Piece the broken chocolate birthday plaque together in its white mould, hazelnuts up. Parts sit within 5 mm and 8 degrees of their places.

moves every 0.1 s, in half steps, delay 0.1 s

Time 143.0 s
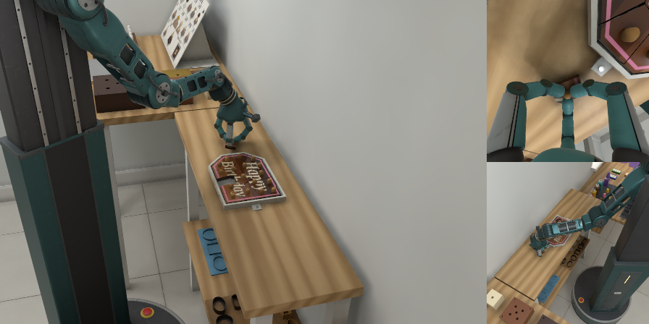C533 R498713610500600500408500461011t500486636i511507636m489507636e447639550

Rt500506495i490494492m510494492
R500498500t500508494i489494491m511494491
R500474496500502500500t500506496i491495493m509495493
R502450483500508500500
R503446444500528500500t500505497m508495494
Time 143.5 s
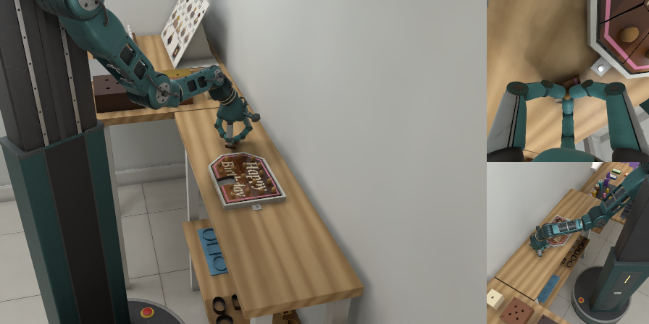C533 R498711610500600500408500462008t500487635i510506635m490506635e447639549

R505458402500548500500i492495494
R503478375500562500500
R501492365500568500500
R496500362500568500500
R492502365497568501500
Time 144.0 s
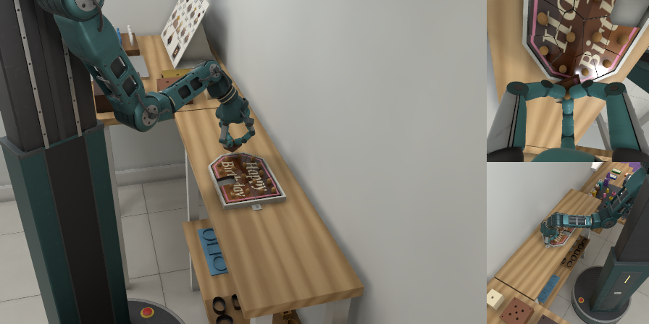C533 R499702586500600501400500501008t500487635i510506635m490506635e441648534

R487504376497564501500
R485508388497558501500
R488518421497542501500
R493524454498524499500
R498522481498510499500
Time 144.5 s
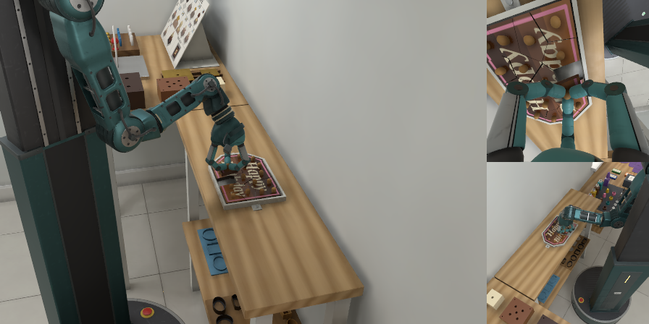C533 R496704557500600500413500550008t500487635i510506635m490506635e433652520

hold
R500504500
hold
hold
R500500500
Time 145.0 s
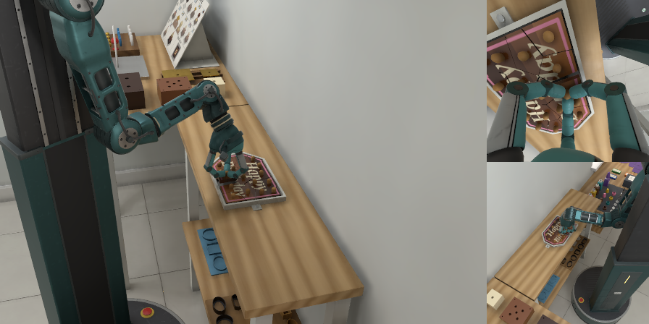C533 R495707555500600500416500554008t500486635i510506635m490506635e433653519

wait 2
R500502500500494500500
R500502500500488500500
R498506499500490500500
R498508499
R500514500
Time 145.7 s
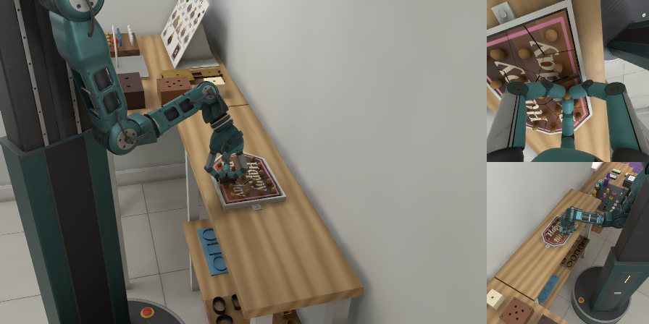C533 R495708555500600500413501549008t500486635i510506635m490506635e432653519

R500516500
R500516500
R500514500
hold
hold
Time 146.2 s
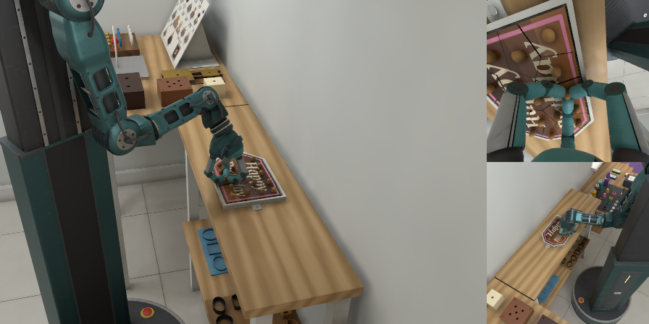C533 R495712555500600500413500549008t500486635i510506635m490506635e432653518

hold
R500502500t500504498i495496496m505496496
Rt500501500i498499499m502499499
R500500500t500499500i501500500m499500500
R500498500t500499500m499501500
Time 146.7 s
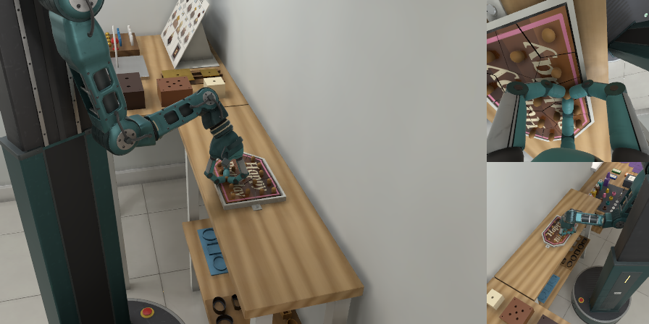C533 R495712555500600500413501549009t500486635i510506635m490506635e432653518

R500492500t500498500i502501500m498501500
R500486500t500498500i502501500m498501500
R500468500t500494500i506504500m494503500
R498450499t500494500i507504500m493504500
R493422496i506503501m494503501
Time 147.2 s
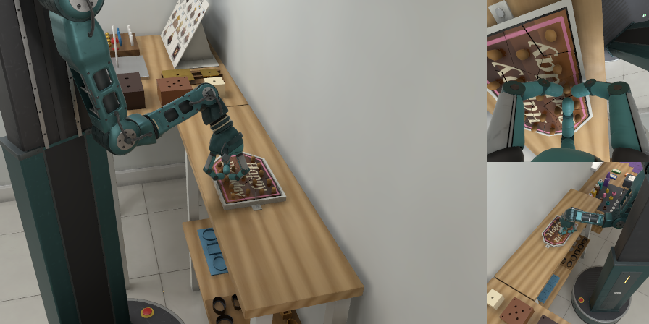C533 R495707555500600500413501549019t500481636i515508636m485508635e432653518

R485406495t500498501
R467416491
R451440487
R450470484
R459490489
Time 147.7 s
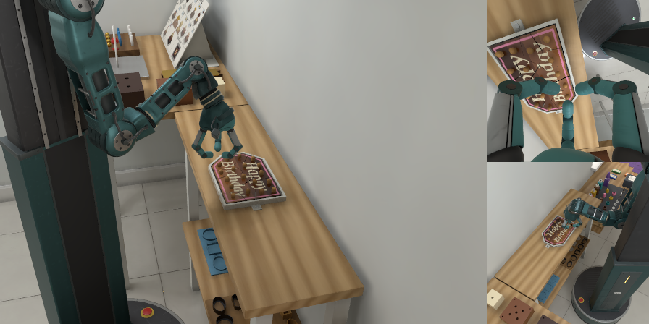C533 R488688553501600500413501549027t500478637i519511636m481511636e430653517

R475500492
R490500497
R498500499501500503500
hold
hold
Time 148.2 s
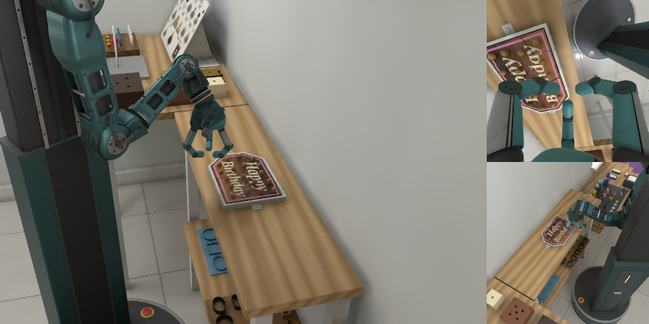C533 R483688552500600500413500549027t500478637i519511636m481511636e427654514

hold
hold
hold
hold
hold
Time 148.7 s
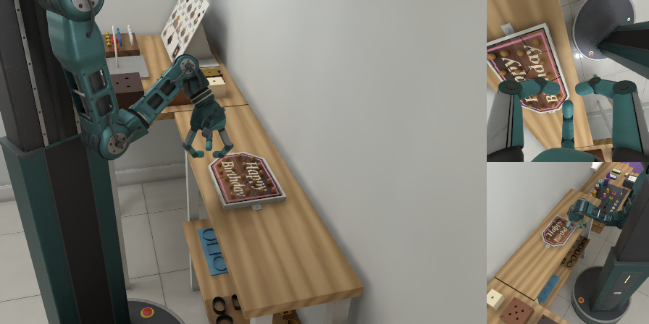C533 R483688552500600500413500549027t500478637i519511636m481511636e427654515

hold
hold
hold
hold
hold
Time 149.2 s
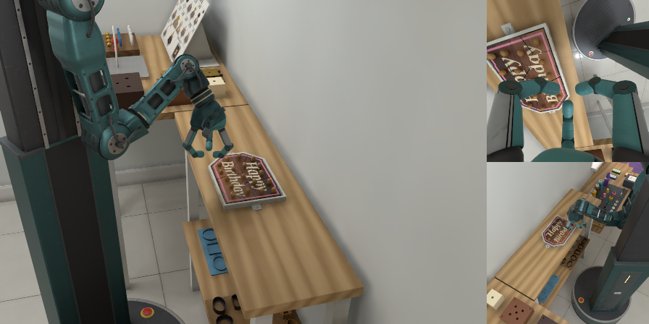C533 R483688552500600500413500549027t500478637i519511636m481511636e427654515

done
